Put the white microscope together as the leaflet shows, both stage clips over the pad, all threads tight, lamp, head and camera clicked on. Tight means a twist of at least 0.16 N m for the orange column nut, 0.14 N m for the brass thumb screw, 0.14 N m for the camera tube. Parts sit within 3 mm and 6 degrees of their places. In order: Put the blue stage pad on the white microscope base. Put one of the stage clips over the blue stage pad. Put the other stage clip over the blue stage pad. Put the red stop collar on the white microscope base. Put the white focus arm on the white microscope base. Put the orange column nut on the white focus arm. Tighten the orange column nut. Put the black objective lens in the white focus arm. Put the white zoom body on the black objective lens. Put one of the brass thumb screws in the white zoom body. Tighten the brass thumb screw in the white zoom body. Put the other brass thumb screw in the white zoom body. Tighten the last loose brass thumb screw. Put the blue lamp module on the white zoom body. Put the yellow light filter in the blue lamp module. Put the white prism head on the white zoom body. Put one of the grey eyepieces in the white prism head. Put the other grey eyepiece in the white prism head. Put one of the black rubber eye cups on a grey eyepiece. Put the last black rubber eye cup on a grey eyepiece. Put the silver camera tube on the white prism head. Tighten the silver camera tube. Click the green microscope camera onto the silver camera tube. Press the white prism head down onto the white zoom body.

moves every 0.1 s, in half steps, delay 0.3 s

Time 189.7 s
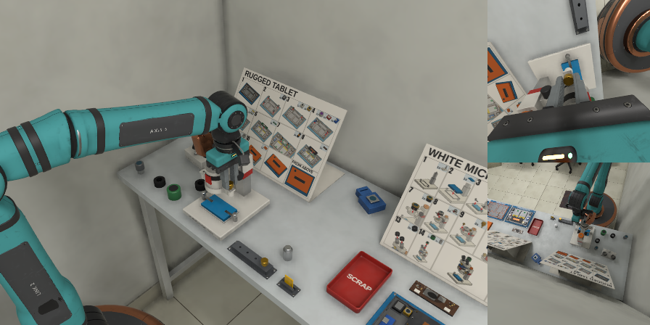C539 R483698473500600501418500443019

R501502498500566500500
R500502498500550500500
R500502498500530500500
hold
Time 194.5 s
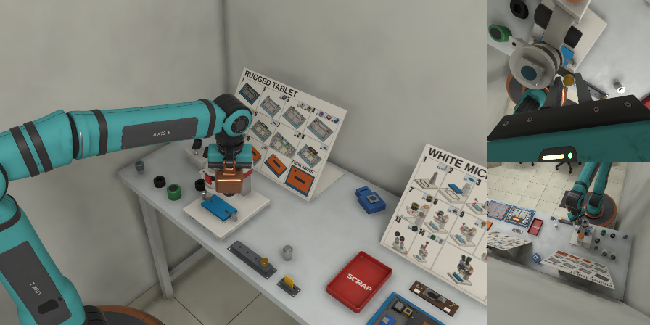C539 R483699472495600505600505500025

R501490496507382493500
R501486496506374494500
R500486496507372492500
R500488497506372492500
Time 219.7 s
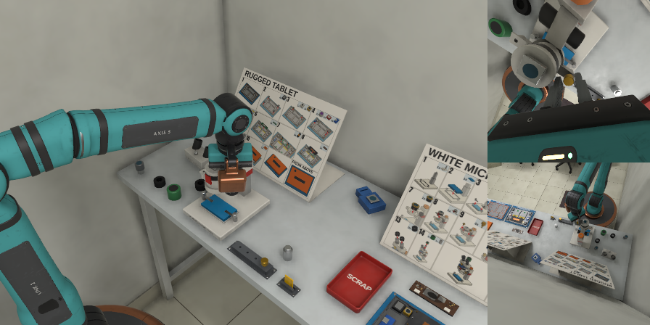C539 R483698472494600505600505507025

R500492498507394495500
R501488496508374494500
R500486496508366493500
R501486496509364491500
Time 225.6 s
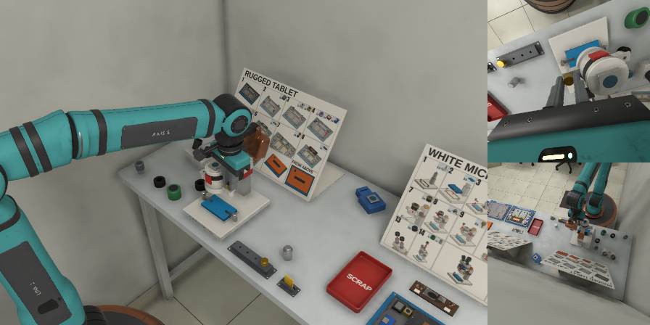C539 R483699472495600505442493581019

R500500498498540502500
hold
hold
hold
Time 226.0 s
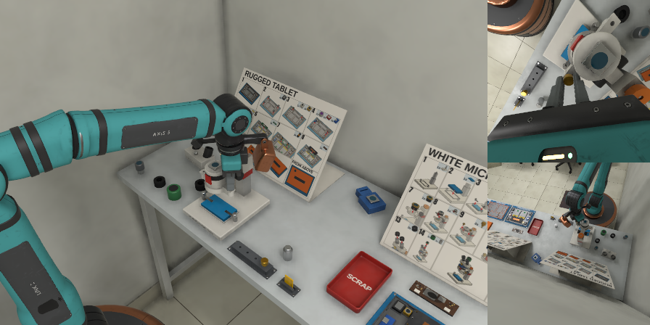C539 R483699472495600505494495600019

hold
R500500496498514500500
R500500496496526498500
R500500496494536496500
R500500496494538495500
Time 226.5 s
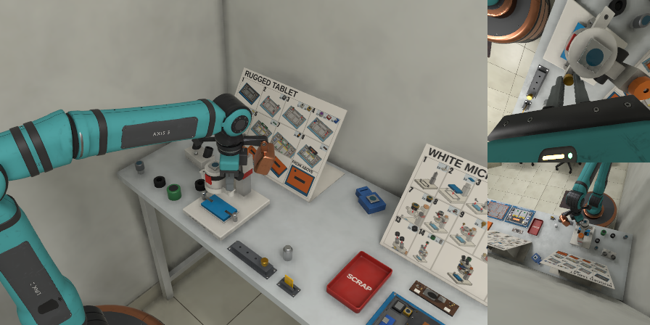C539 R483699472495600505502495600019

R499500496493540495500
R499500496495538495500
R499500496495528497500
hold
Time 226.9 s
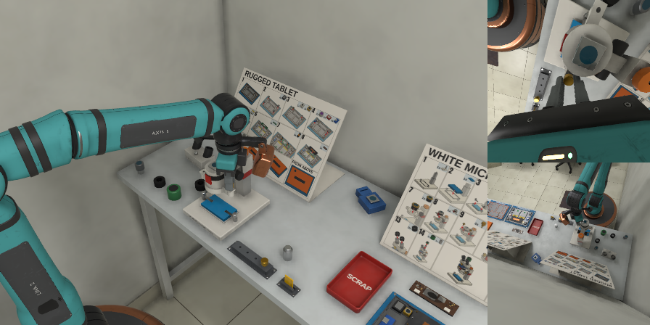C539 R483699472498600503522498598019

hold
hold
hold
R500500496500512500500
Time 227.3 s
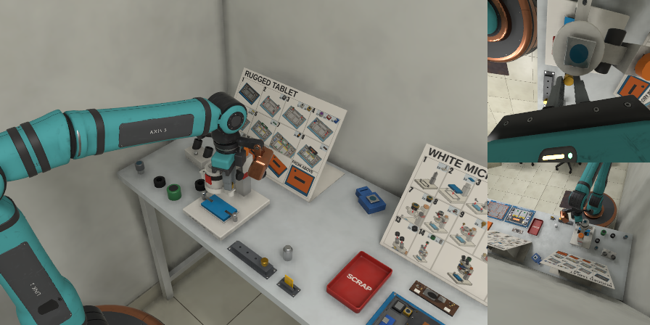C539 R483699472500600501536499593019

R500498496500526500500
R501498497500536500500
R501498497498540501500
R501498497498540501500
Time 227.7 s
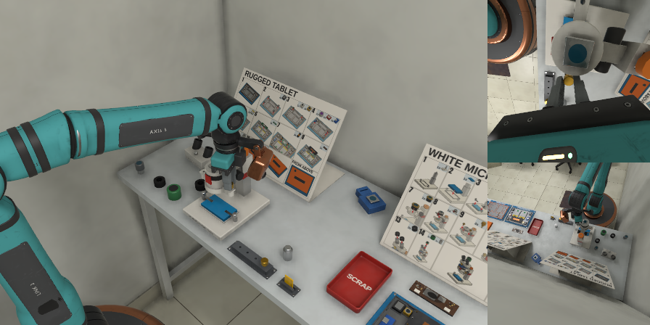C539 R483699472500600501541499591019

R501498497500538500500
R501498497500528500500
hold
hold
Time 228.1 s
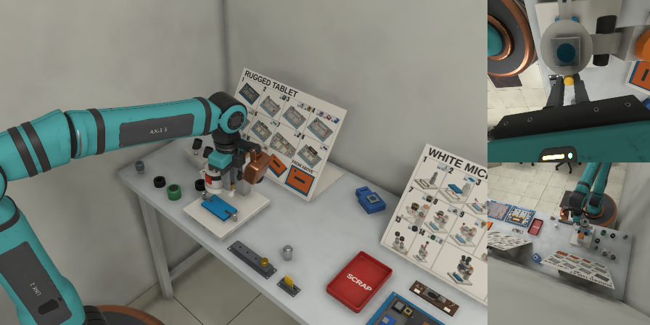C539 R483699472500600500561500579019

hold
hold
R500498497500512500500
R500498497500526500500
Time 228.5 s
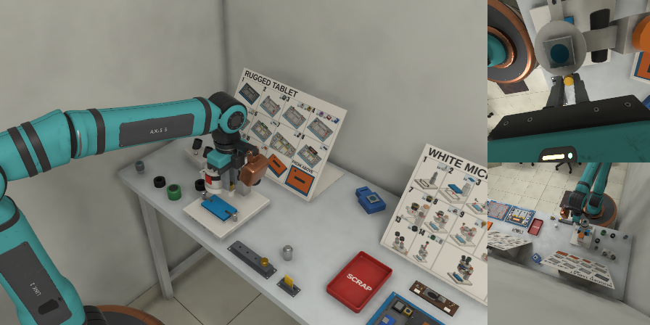C539 R483699472500600500566500575019

R500498497500536500500
R500498497500540500500
R500498497500540500500
R500498497500538500500
R500498497500526500500
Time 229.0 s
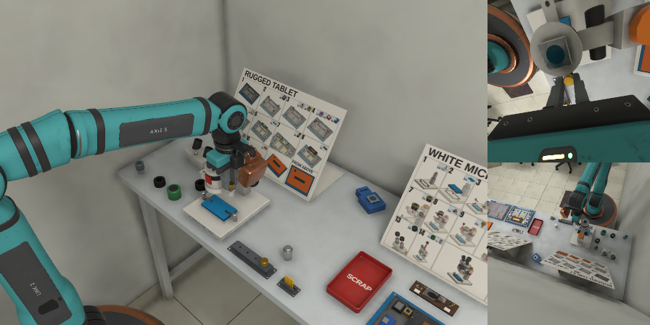C539 R483699472500600500574500567019

hold
hold
hold
hold
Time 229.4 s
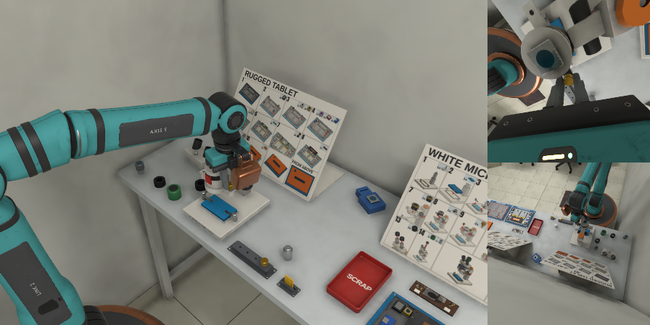C539 R483699472500600501587500549019

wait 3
R500496496
hold
hold
R499496497500514500500
R499496497500526500500
R499496497499536502500
R501496498499540502500
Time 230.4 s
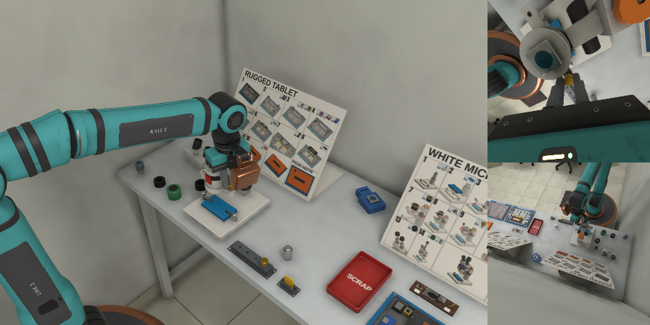C539 R483699472500600501588500547019

R501496498499540502500
R499498497502538501500
R499498496502528501500
hold
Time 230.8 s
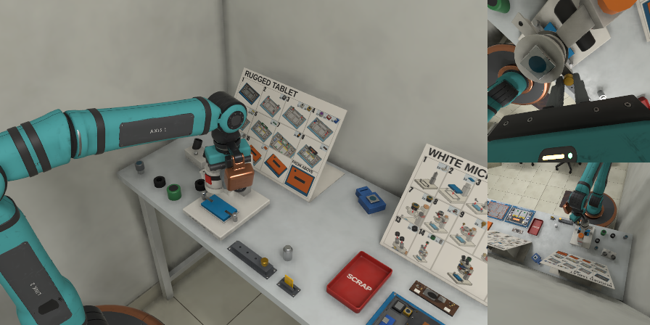C539 R483699472500600500596500527019

hold
hold
hold
R501498496500500500515
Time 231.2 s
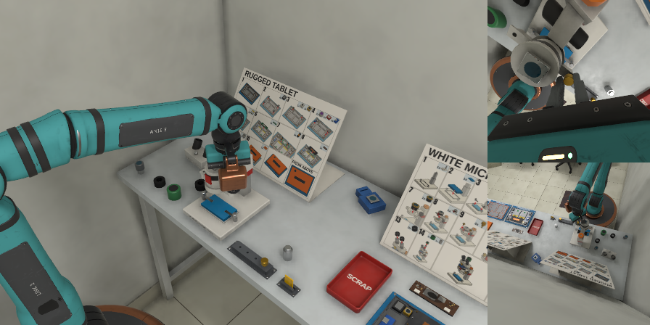C539 R483699472500600501599500515019

R501498496500500500506
R500498498500500500494
hold
hold
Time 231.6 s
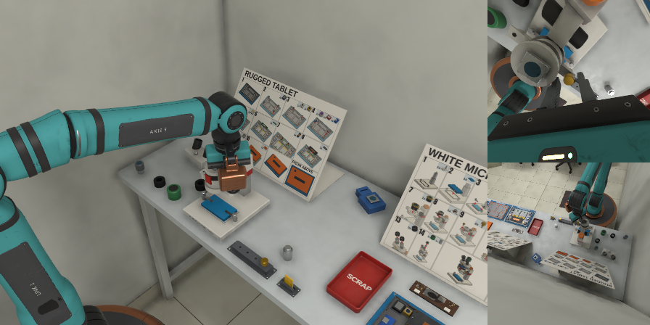C539 R483698472500600501599500515033

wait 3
R499500496500500500503
hold
R499500496500500500495
hold
